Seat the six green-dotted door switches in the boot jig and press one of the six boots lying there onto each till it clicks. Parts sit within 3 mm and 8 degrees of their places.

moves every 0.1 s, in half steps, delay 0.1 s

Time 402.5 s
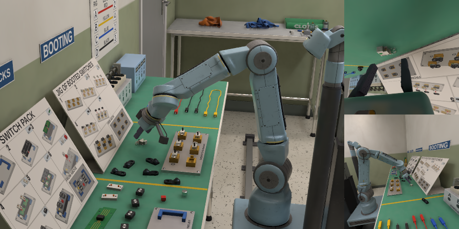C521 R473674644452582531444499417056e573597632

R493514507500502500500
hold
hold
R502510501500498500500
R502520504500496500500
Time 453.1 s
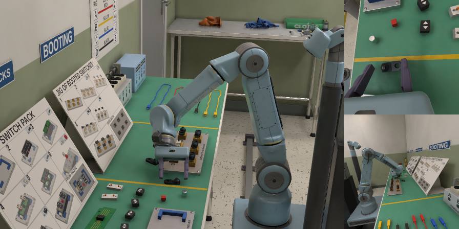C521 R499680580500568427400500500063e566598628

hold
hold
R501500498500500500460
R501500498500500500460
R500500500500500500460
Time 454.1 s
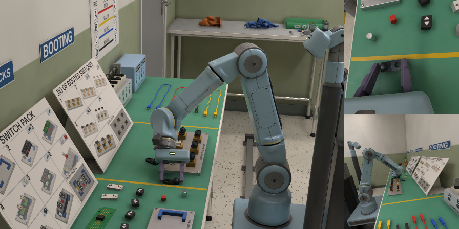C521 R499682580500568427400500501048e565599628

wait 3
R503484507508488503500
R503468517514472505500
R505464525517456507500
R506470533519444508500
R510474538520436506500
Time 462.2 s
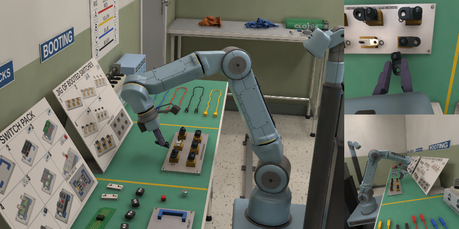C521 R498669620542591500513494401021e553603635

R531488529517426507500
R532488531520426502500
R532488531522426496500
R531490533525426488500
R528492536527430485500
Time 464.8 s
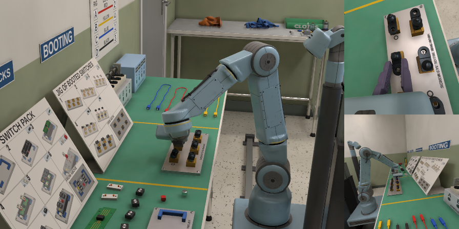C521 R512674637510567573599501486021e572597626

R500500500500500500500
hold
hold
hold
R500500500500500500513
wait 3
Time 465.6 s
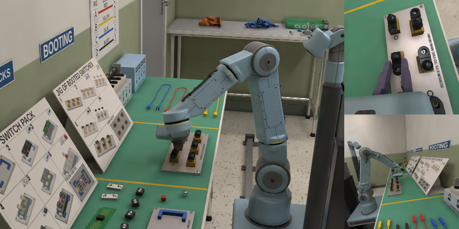C521 R512674636509567573599502486021e573597626

hold
hold
hold
hold
R502498501
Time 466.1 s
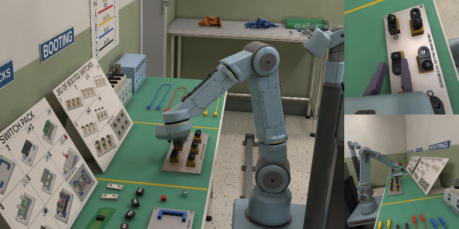C521 R512674636509567573599502486034e573597626

R507492500498500499500
R509478497497500498500
R502460489
R496442481500500500538
R493430475
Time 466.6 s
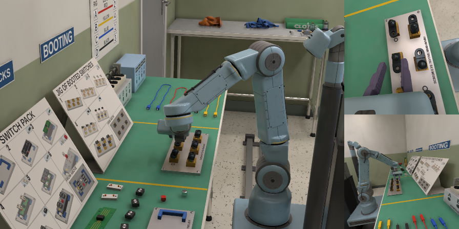C521 R513667635510568572599500486034e576596626

R491430474
R491444477
R494462484
R498482492
R499496497
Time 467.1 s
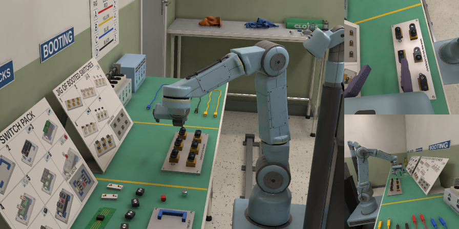C521 R512652629510568572599501486072e579596625

hold
hold
R500500500
hold
hold
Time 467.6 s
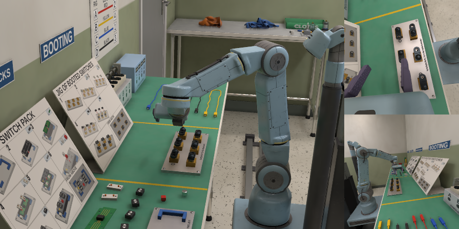C521 R512652629510568573599501486072e579596625

hold
hold
hold
hold
hold
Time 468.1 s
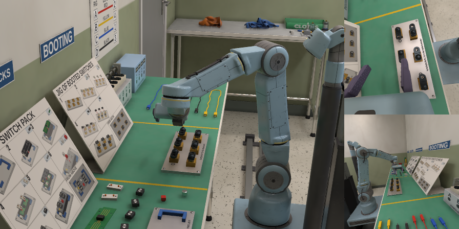C521 R512652629510568573599501486072e579596625

done
